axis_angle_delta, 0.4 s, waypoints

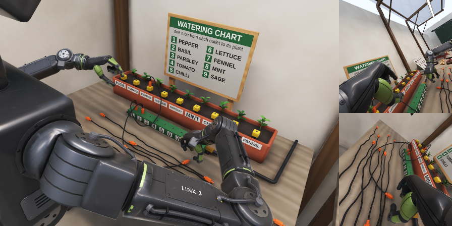R 485 -205 56, 0 0 -100, 33 95 0, 26, tips 16 18 106, 16 76 108, 6 43 74, -10 40 66, -22 39 59. L 482 165 253, 26 -72 -64, -45 50 -74, 26, tips 15 -16 124, 15 -70 125, 6 -43 74, -10 -40 66, -21 -39 59. Base. Camera -97 -470 664, 70 45 -56, 58 -81 8

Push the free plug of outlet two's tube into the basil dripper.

right position: 0.0 -0.1 -1.5; rotation: 0.09 -0.54 -0.83 1.0; gripper: 2.7; thumb: 0.0 0.0 0.0; index: 0.0 0.0 0.0; middle: 0.0 0.0 0.0; ring: 0.0 0.0 0.0; little: 0.1 0.0 -0.1
left position: 0.0 0.0 0.0; rotation: -0.23 -0.21 -0.95 0.2; gripper: 2.2; thumb: 0.0 -0.4 0.0; index: 0.0 -0.3 0.0; middle: 0.0 0.0 0.0; ring: 0.0 0.0 0.1; little: 0.0 0.0 0.0
base: 0.0 0.0 0.0
